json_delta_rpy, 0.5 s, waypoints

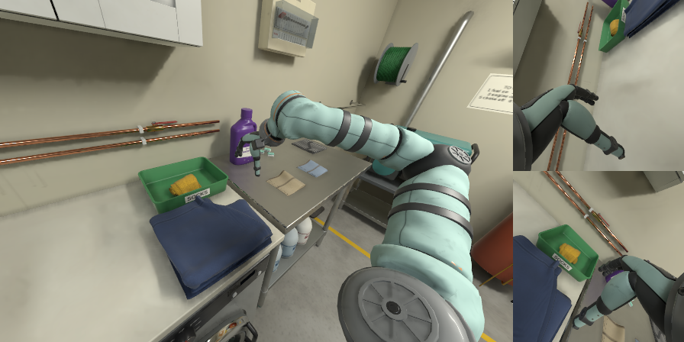R 468 -346 253, 13 -1 -99, 99 -8 13, 81, tips 12 -10 103, 18 89 104, 3 90 105. L 432 294 225, 26 25 -93, -82 57 -8, 81, tips 12 11 103, 18 -89 104, 3 -89 105. Base. Head -42 24. Camera 146 -62 485, 60 -61 -51, -66 -74 11

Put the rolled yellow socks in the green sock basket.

{"done": true}
